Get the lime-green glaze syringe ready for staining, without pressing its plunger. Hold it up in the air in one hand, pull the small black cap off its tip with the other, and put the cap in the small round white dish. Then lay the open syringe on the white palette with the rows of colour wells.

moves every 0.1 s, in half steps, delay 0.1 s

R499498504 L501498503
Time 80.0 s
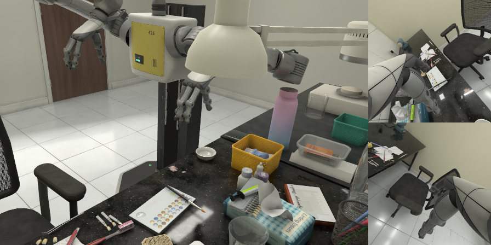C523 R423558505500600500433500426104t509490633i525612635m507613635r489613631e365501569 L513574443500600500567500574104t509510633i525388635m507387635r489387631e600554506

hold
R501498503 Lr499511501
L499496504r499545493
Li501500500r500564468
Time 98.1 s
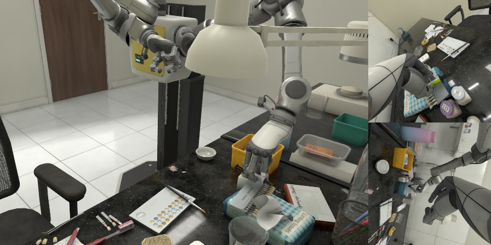C523 R489557482493547412599492488006t517535622i518567624m507547581r489543572e402483557 L554606414501600500571500570010t516463634i526437636m508437635r489453560e579499497

Lt502473489
L499494504t502473489
R499498502501500498500 L498476506499502502500t502473489
R499500502503498497500 L497458508497506501500t502473489
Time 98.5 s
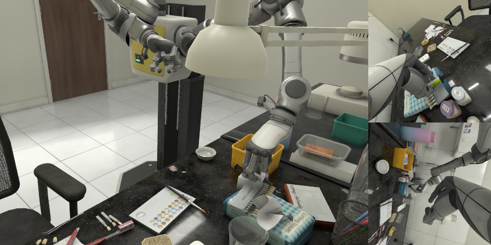C523 R489557482494547412599492488006t517535622i518567624m507547581r489543572e402483557 L554604414500600500571500570010t516463634i526437636m508437635r489453560e578498497

R501500503504498495500 L493454514491514501500t502473489
R501498503505498493500 L488462521489522502500t503473489
R502500501506496494500 L485472524486530503500t503473489
R502500501506496494500 L484480526484532503500t503473489
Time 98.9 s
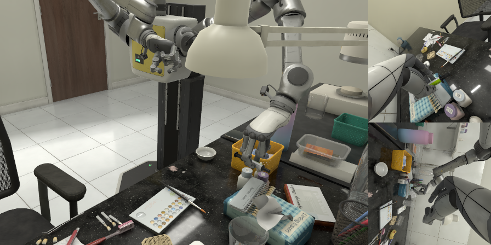C523 R490557481497551414599488490006t517535622i518567624m507547581r489543572e400484556 L551596417498600492581506558010t516463634i526437636m508437635r489453560e578493502

R502500501506498494500 L482484525483532505500t503473489
R500500500507498492500 L482488525483532505500t503473489
R501500498507496492500 L483492528484534503500t503473489
R501500498507496492500 L482494527486534503500t503473489
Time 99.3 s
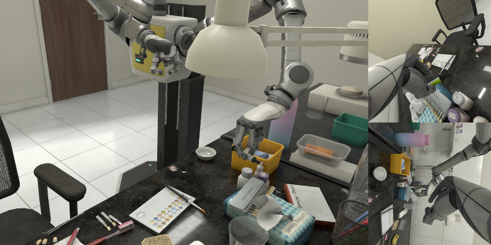C523 R490558481502556417598484491006t517535622i518567624m507547581r489543572e398486556 L547593422492598480593514535010t516463634i526437636m508437635r489453560e580492505

R501502498507496492500 L482494525485532505500t503473489
R503502499508496490500e484522492 L484494526485532505500t503473489
R502500501508496490500 L484492526484532503500t503473489
R500500500508494490500e486522493 L482494525484532503500t503473489
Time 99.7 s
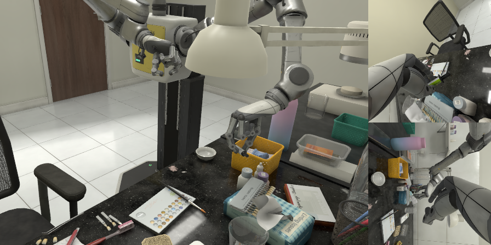C523 R491558480508560420597478493006t517535622i518567624m507547581r489543572e396488555 L544592426484595473597520512010t516463634i526437636m508437635r489453560e581493506

R501500498508494490500 L482494525483532505500t503473489
R501502498508496490500 L484494526484534503500t503473489
R503502499508496490500 L485494524486534503500t503473489i497514495
R503502499510496491500 L485494524486532503500t503473489
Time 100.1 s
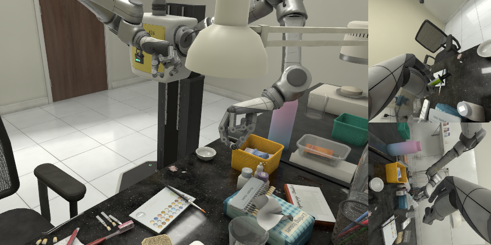C523 R492559479516564425595471495006t517535622i518567624m507547581r489543572e392493554 L539591431473590466596522482010t516463634i526437636m508437635r489453560e582494506

R503502499509496493500 L485494524483532505500t503473489
R503502497507496492500 L484492526483532505500t503473489m498514493
R503502497508496490500 L482492525484532503500t503473489
R501502498508496490500 L483494524486532503500t503473489i497514494
